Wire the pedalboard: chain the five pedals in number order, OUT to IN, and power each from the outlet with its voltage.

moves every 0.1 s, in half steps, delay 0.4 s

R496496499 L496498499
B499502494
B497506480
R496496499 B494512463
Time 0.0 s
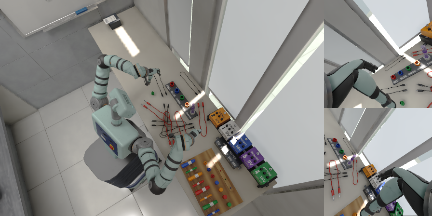C564 R515780336500600500570500572081t513490603i518589604m503590605e467783274 L459781436500600500430500428081t513510603i518411604m503410605e381758457

L494494500 B491517449
L492494500 B490520442
B491520442
B492517449
B494512463
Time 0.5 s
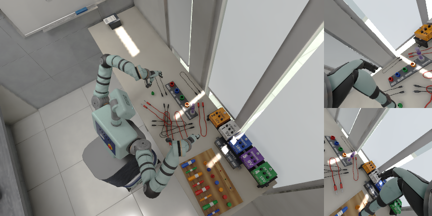C564 R510780327499600500575501566081t513490603i518589604m503590605e459783269 L463781430500600500425500434081t513510603i518411604m503410605e385758458

B497506482
hold
hold
hold
hold
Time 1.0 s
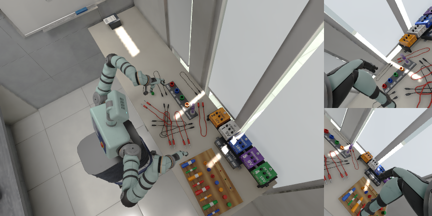C564 R493779307500600500586500551081t513490603i518589604m503590605e432783259 L465780418500600500414500449081t513510603i518411604m503410605e395758458

hold
hold
hold
hold
hold
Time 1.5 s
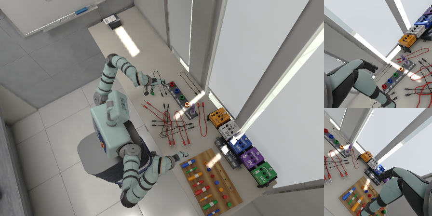C564 R494780307500600500586500551081t513490603i518589604m503590605e430783259 L466780417500600500414500449081t513510603i518411604m503410605e396758458

L500496500498500499500
L506496498496502495500e502502501
L513498494494504493500e502502499
L521498494493504491500e504502499
L527498493491506488500e504502501
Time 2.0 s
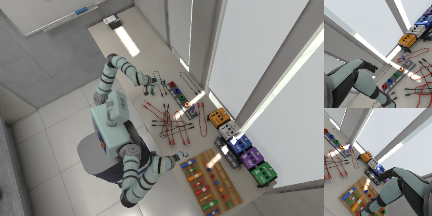C564 R494780307500600500586500551081t513490603i518589604m503590605e430783259 L466780417500600500414500449081t513510603i518411604m503410605e396758458

L533494491489508484500e502502501
L541492491490510480500e504504501
L547488489489514476500e505504503
L553482490490516472500e505504503
L556476491493520467500e503504503
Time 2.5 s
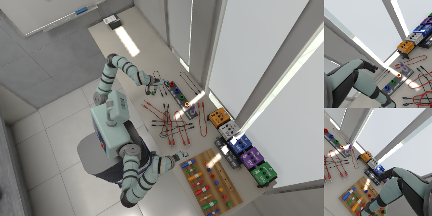C564 R494780307500600500586500551081t513490603i518589604m503590605e430783259 L472780415508599493412504452081t513510603i518411604m503410605e396758458

L560470492496524462500e503504503
L560462492499526459500e505504503
L556458491504530455500e505504503
L551454490510536452500e503504503
L544448488515540448500e503504503
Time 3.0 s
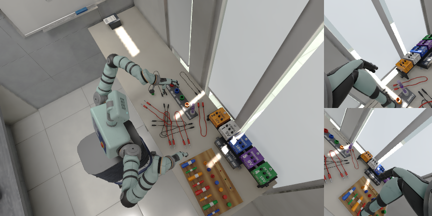C564 R494780307500600500586500551081t513490603i518589604m503590605e430783259 L488776412530594483409523466081t513510603i518411604m503410605e396758458

R496496501 L534448487518542445500e503506503
L520452484524544444500e503506503
L507458481528546445500e505506505
L494466477533550445500
L479478475535552447500
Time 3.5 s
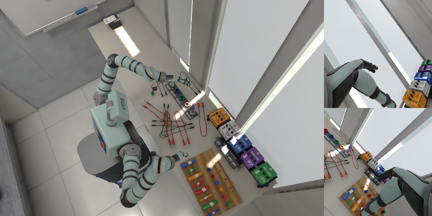C564 R494780307500600500586500551081t513490603i518589604m503590605e430783259 L504764409560576475422562499081t513510603i518411604m503410605e397759458

L467494478540552448500e510512508
L464518489548554449500e511510503
L466548503561554452500e516510498
L466578520573554455500e520512497
L465604539579554464500e524514497
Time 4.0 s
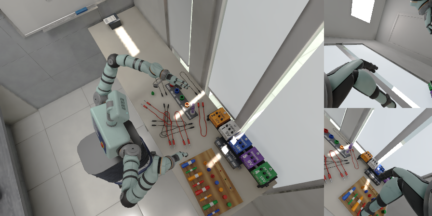C564 R493780307500600500586500551081t513490603i518589604m503590605e430783259 L504755402578549461472583548081t513510603i518411604m503410605e397759459

L460618559579552476500e524514496
L455620577576552490500e524516496
L451614592569550504500e525516493
L447602602564544515500e525514493
L441586603558536523500e524514496
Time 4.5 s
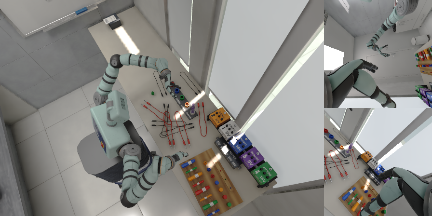C564 R494780307500600500586500551081t513490603i518589604m503590605e430783259 L495775406574547452535535587081t513510603i518411604m503410605e400761459

L439568604550528532500e522516496
L440548599543522536500e523516494
L444532592537514536500e524516496
L449520580532506535500e519514495
L456512568527500532500e519514495
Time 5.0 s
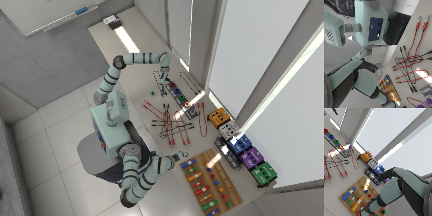C564 R493780307500600500586500551081t513490603i518589604m503590605e430783259 L480804433549579462569492572081t513510603i518411604m503410605e404764459

L463506556523496529500
L469502546520492526500
L475498536516492520500
L479498529512492515500
L483498521511492511500
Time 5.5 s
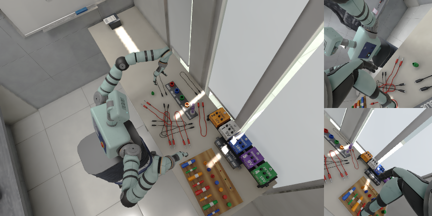C564 R493780307500600500586500551081t513490603i518589604m503590605e430783259 L466812456518597485576496564081t513510603i518411604m503410605e408767459

L488498516508492508500
L490498509505494505500
L493500504503498503500
hold
hold
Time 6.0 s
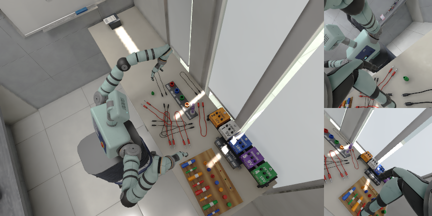C564 R493780307500600500586500551081t513490603i518589604m503590605e430783259 L461812465503600499571499570081t513510603i518411604m503410605e410769458

hold
hold
L494498500
L491498498
L491498498
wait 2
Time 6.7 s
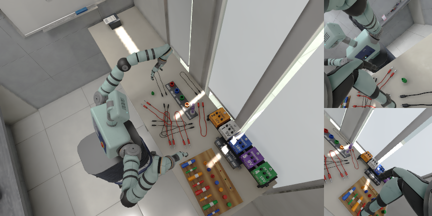C564 R493780307500600500586500551081t513490603i518589604m503590605e430783259 L460812466500600500570499571081t513510603i518411604m503410605e410769458

R500510516500488500500t500502501i500498501m500498500e529514494 L507526496500508500500t500498501i500502501m500502500e515522510
R506526536500474500500t500507501i500493501m500492500e553530490 L521556492500518500500t500493501i500507501m500508500e528544519
R513544556500464500500t500511501i500489501m500488500e561534494 L534586489498528501500t500489501i500511501m500512500e541566520
R517556570500458500500t500512500i500488500m500488500 L543606484498534501500t500488500i500512500m500512500e555580506
R517560576500454500500t500512500i500489500m500488500 L545614481499536498500t500488500i500511500m500512500e560578485
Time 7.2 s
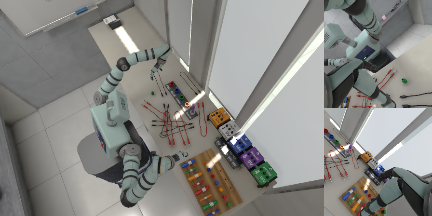C564 R493780307500600500585500552081t513490603i518589604m503590605e430783259 L460812466501600501571499571081t513510603i518411604m503410605e409768458

R517560576500452500500t500512500i500489500m500488500e535512505 L538612479499534498500t500488500i500511500m500512500e557576474
R515562577502452499500t500514500i500488500m500488500e559514517 L527602476499528498500t500486500i500512500m500512500e546572477
R515560577502452499500t500513500i500489500m500488500 L515586477499524498500t500487500i500511500m500512500e533560485
R517560578502452499500t500511500i500488500m500488500 L503560481t500489500i500512500m500512500
R517564578500454500500t500509500i500494500m500495500 L492534486t500491500i500506500m500505500
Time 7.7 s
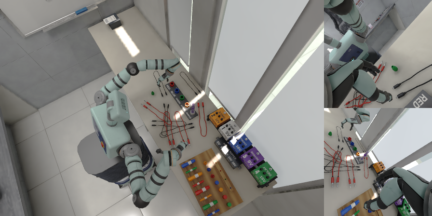C564 R498795324500600499560501580055t513505604i518573605m503573605e445790258 L471840462500600500588501547055t513495604i518427605m504427605e421785460

R516560574500456500500t500503500i500494500m500495500 L490512492t500497500i500506500m500505500
R515554569502460499500i500498500m500499500 Li500501500m500501500
R512542553502470499500t501509498i500491498m500495499 Lt501490497i500509498m500505499
R508528535501480498500t500502500i500499500m500498500 Lt500498500i500501500m500502500
R501512518t501508498i500495498m500496499 Lt500492498i500506498m500503499
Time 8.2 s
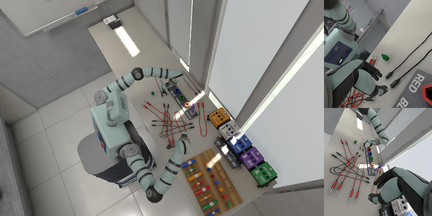C564 R503813346499600499518501598023t513522605i518557606m503558605e461793265 L474858457500600499594500535023t513478605i518443606m504442605e427797458

R497502505500498500500t499497500i500503500m500501500 Lt499503501i500497500m500499500
Rm500501500
Rt499496501i500504501 Li500496501
R498496501
hold
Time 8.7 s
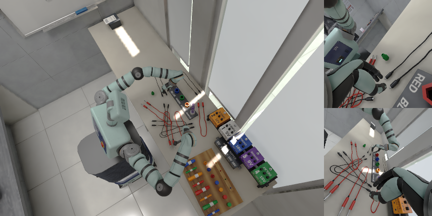C564 R506822356500600500498500600012t513528604i518551604m504553605e473797272 L474858457500600499594500535012t513472603i518449604m504446605e427797458

R496494501
R496492501
R496492501
hold
hold
L489508511502504499500
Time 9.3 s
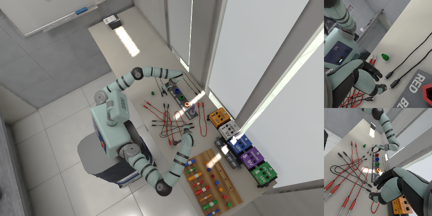C564 R506822356500600500498500600018t512524604i518555605m503555605e473797273 L474858457500600499594500535018t512475604i518445605m504445605e427797458

L484520523502506499500
L487534520500506500500
L491544511500504500500
L493542506
L494532502
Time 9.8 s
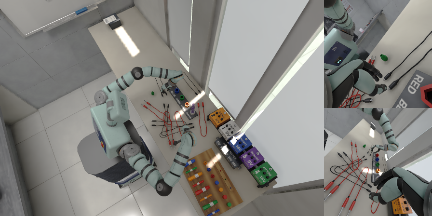C564 R506821356500600500498500600018t512524604i518555605m503555605e473797273 L473859458500600500594500533018t512476604i518445605m504445605e426797459

R496496499 L496516499
hold
hold
hold
hold
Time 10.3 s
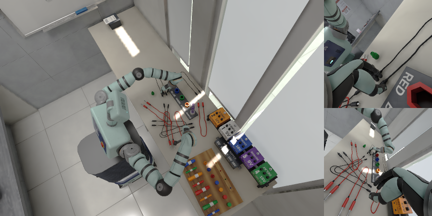C564 R506821356500600500498500600018t512524604i518555605m503555605e473797273 L472870461500600500595500531018t512476604i518445605m504445605e427802461

hold
hold
L496496501
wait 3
L494500500
L494504500
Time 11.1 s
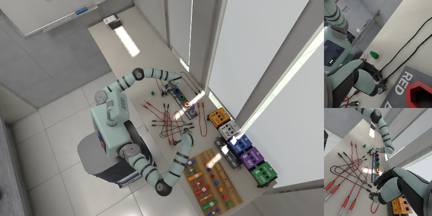C564 R506821356500600500498500600018t512524604i518555605m503555605e473797273 L472870461500600500595500531018t512476604i518445605m504445605e427803461

L496506499
L496508499
L496510499
L496510501
L496496501
hold
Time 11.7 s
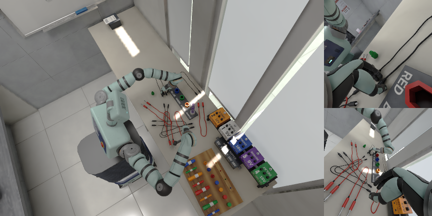C564 R506821356500600500498500600018t512524604i518555605m503555605e473797273 L472871461500600500595500531018t512476604i518445605m504445605e427804461

L496498501
hold
hold
hold
hold
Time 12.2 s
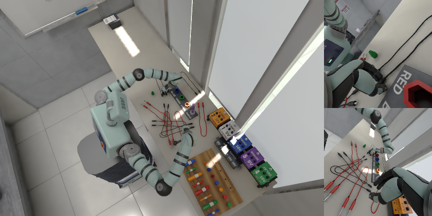C564 R506821356500600500498500600018t512524604i518555605m503555605e473797273 L472871461500600500595500531018t512476604i518445605m504445605e427804461

L496498499500498500500t500497500i500502500m500502500
Lt500495500i500504500m500504500
Lt500495500i500504500m500504500
Lt500495500i500505500m500504500
Lt500495500i500505500m500504500
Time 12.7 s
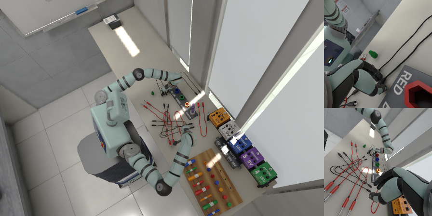C564 R506821356500600500498500600018t512524604i518555605m503555605e473797273 L472871461500600500595500531018t512476604i518445605m504445605e427804462

Lt501500500i500505500m500505500
Lt501496498i500501499m500500499
Lt501491497i500503498m500501499
Lt501486495i499505497m500502498
Li499507498
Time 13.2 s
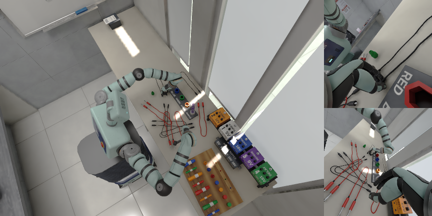C564 R506821356500600500498500600018t512524604i518555605m503555605e473797273 L472871461500600500595500532008t512471605i518451606m504450605e427804462

hold
R495498504500502500500 L496492499t500490497m500504499
R486504525500510500500 L494472502i500508497
R474510551500522500500 L492448508500494500500
R463518577500530500500 L488428524500482500500
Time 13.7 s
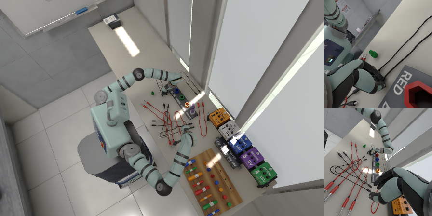C564 R506821356500600500498500600018t512524604i518555605m503555605e473797273 L472871461500600500595500532006t513469604i517451605m503450605e427804462

R452524598500534500500 L481418543500472500500
R447526608499538498500 L474428563500464500500
R446528612501540498500 L472448572500460500500
R448530612502540499500 L475468561500468500500
R448530612502540499500 L480482541500480500500
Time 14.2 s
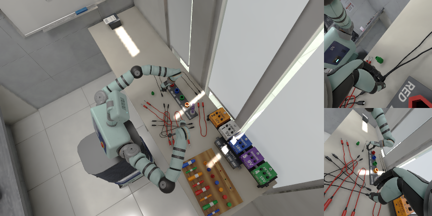C564 R500825369499600499516501599018t512524604i518555605m503555605e477798276 L471859464500600500591500540006t512470604i518452605m503450605e425798463

R447528610502542499500 L487492520500490500500
R447528610500542500500
R447530610499542498500
R450532611501540498500
R450534611501540498500
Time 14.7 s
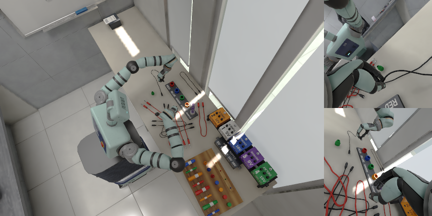C564 R486834399500600500551501586018t512524604i518555605m503555605e492799303 L466849480500600500577500564006t512470604i518452605m503450605e418794470

R451534609502540499500
R452532604502538499500
R456534597499534498500
R466536586501530498500
R476538571502526499500
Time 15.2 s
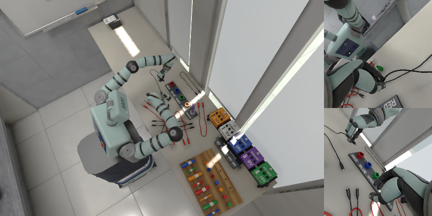C564 R473843430500600499580501560018t512524604i518555605m503555605e490793345 L466849480500600500577500564006t512470604i518452605m503450605e417794471

R494534537502516499500
R508526508
R511514495
hold
hold
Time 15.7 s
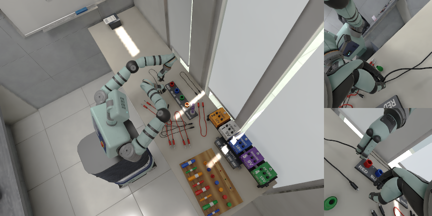C564 R464853453500600499593501536018t512524604i518555605m503555605e472795376 L466849480500600500577500564006t512470604i518452605m503450605e417794471

hold
hold
hold
R500498494 L498498492
hold
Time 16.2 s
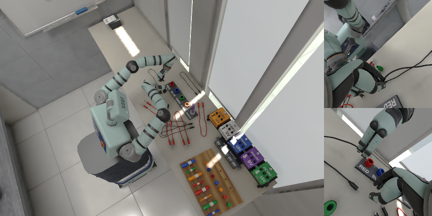C564 R465856454500600500594500535018t512524604i518555605m503555605e472797377 L466849480500600500577500564006t512470604i518452605m503450605e417794471

L496498493
hold
Li499506498m501504498
R498496499
R489492511500498500500
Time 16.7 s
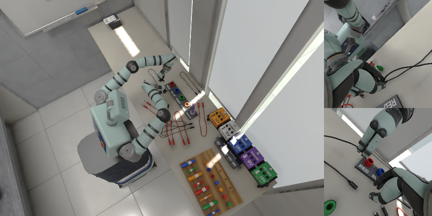C564 R465857453500600500594500535018t512524604i518555605m503555605e472797377 L466849480500600500577500564006t512470604i518452605m503450605e418794470

R477488529500496500500
R470492543500496500500
R472500549500496500500
R488510530502496499500
R504518507
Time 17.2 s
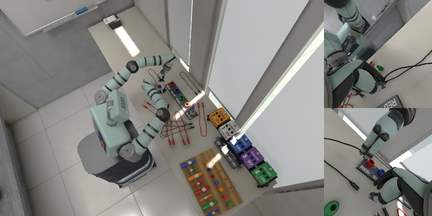C564 R464856455500600500593500536018t512524604i518555605m503555605e471798378 L466849480500600500577500564006t512470604i517451605m504450605e417794471

R509512495
R505502495
hold
hold
hold
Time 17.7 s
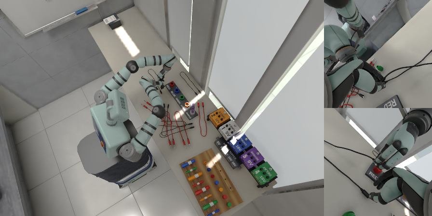C564 R461859464500600500592500538018t512524604i518555605m503555605e465802385 L466849480500600500577500564006t512470604i517451605m504450605e417794470

R495518505
R493540512
R494548510
R497548503
R498534499
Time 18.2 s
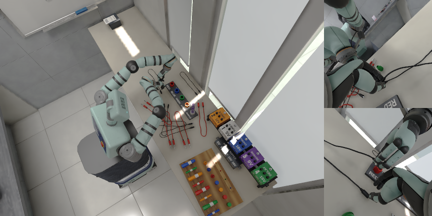C564 R461859464500600500592500538018t512524604i518555605m503555605e465802385 L466849480500600500577500564006t512470604i517451605m504450605e417794471

R499516496t500503500i500498500m500498500 L496496495
R501504496500502500500t500505500i500496500m500496500
Ri500496500m500495500
Rt500505500i500495500m500495500
Rt500505500i500495500m500495500
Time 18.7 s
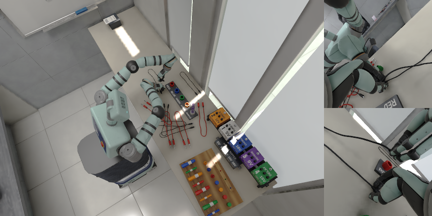C564 R460871466500600500592500538018t512524604i518555605m503555605e463810388 L466849480500600500577500564006t512470604i517451605m504450605e417794471

Rt500506500i500495500m500495500
Rt500501500i500495500m500501500
Rt500504499i500498500m500499499
Rt501509497i500497498m500497498
R499502496t501513496i499495497m500495498
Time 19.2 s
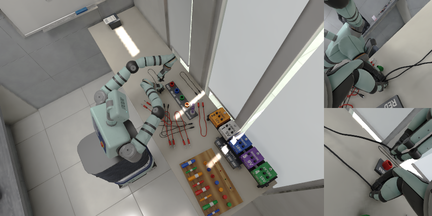C564 R460871466500600500593500537008t513528605i518548605m503549606e463811388 L466849480500600500577500564006t512470604i517451605m504450605e418794470

Rt501516495i499493497m500495498
R501500496499498498500 L495494495500498500500
R508486490499494498500t501514495 L484474494500490500500
R514468482500488500500 L471450491501478502500
R517444470502478499500t501514495 L455428487501464502500
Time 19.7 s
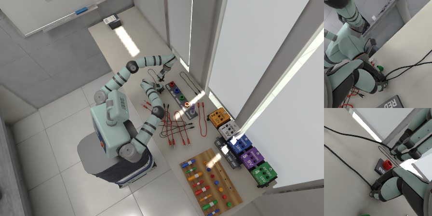C564 R460871466500600500593500537006t513529605i518547605m503548605e463811388 L466849480500600500577500564006t512470604i517451605m504450605e418794470

R516426458502470499500 L446418486500454500500
R508416448500464500500 L442418487500446500500
R499412444498460501500 L443422489500442500500e410464533
R496410439498456501500 L447428490498440501500e412470526
R492408434498454501500 L450432491498440501500
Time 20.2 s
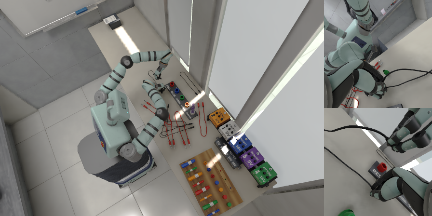C564 R463863462500600500587499549005t513530605i517547605m503548605e469806383 L459838478500600500562500579006t512470604i517451605m504450605e408786475

R495408431498450501500 L456440491498446501500
R499410430498448501500 L464448489499454502500
R510414431499446502500 L476458488499464502500
R519418433499446502500 L482466486500472500500
R525422431500444500500 L488472485500478500500e477506506
